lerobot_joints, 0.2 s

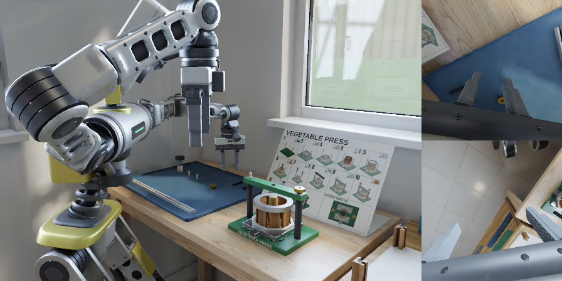R joints 147 62 -107 104 -55 115 -134, 330 -301 404, 0 0 -100, 0 100 0, 110. L joints 90 83 -91 121 -90 89 -44, 347 348 138, 1 -1 -100, -99 -13 -1, 38. Torso joints 346. Base. Camera 421 -934 535, -11 97 -22, 99 11 -2
{"right_j1.pos": 146.7, "right_j2.pos": 61.6, "right_j3.pos": -107.1, "right_j4.pos": 104.0, "right_j5.pos": -55.1, "right_j6.pos": 115.3, "right_j7.pos": -133.6, "right_grip.pos": 100, "left_j1.pos": 90.4, "left_j2.pos": 82.6, "left_j3.pos": -91.2, "left_j4.pos": 121.3, "left_j5.pos": -90.3, "left_j6.pos": 88.6, "left_j7.pos": -43.6, "left_grip.pos": 35, "t1.pos": 346.3, "forward.pos": 0.0, "left.pos": 0.0, "turn_left.pos": 0.0}

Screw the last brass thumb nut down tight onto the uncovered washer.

{"right_j1.pos": 146.7, "right_j2.pos": 61.6, "right_j3.pos": -107.1, "right_j4.pos": 104.0, "right_j5.pos": -55.1, "right_j6.pos": 115.3, "right_j7.pos": -133.6, "right_grip.pos": 100, "left_j1.pos": 87.5, "left_j2.pos": 91.8, "left_j3.pos": -92.0, "left_j4.pos": 122.2, "left_j5.pos": -92.1, "left_j6.pos": 85.7, "left_j7.pos": -34.9, "left_grip.pos": 35, "t1.pos": 346.3, "forward.pos": -0.1, "left.pos": 0.0, "turn_left.pos": 0.0}
